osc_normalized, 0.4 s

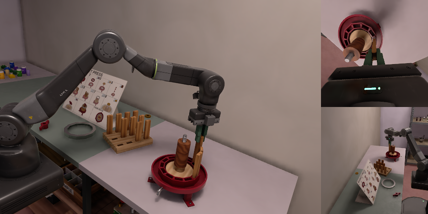R 516 -502 210, 0 0 -100, 87 -50 0, 11. Base. Camera -235 -815 643, 76 52 -38, 60 -79 11

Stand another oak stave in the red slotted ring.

[0.004, 0.005, -0.112, 0.000, 0.000, 0.000, 1.00, 0.000, 0.000, 0.000]
